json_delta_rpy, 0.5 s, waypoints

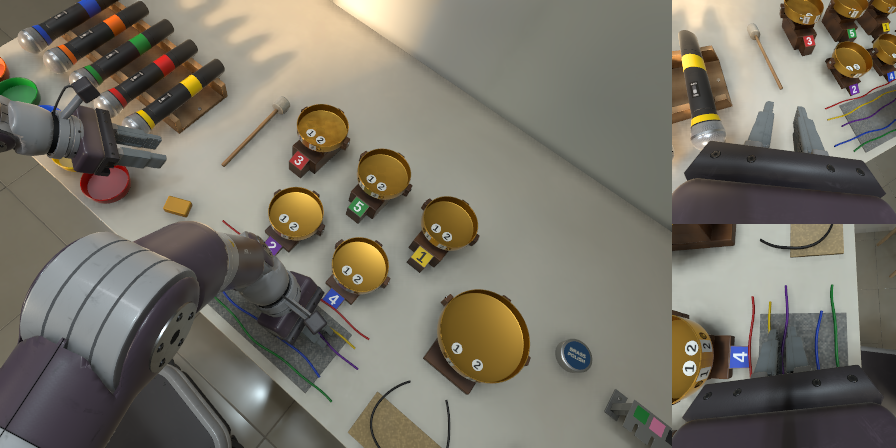R 511 -148 21, 16 -57 -81, -96 -27 0, 13. L 501 265 109, 70 -30 -65, -39 -92 1, 30. Camera 401 -199 749, 34 22 -91, 71 -69 10

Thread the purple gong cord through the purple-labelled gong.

{"right": {"position": {"x": 0.2, "y": -0.5, "z": -3.5}, "rotation": {"roll": 0.4, "pitch": -0.3, "yaw": 0.6}, "grip": 0.00}, "left": {"position": {"x": 0.5, "y": -0.1, "z": -0.2}, "rotation": {"roll": 0.3, "pitch": 0.0, "yaw": -0.3}}}
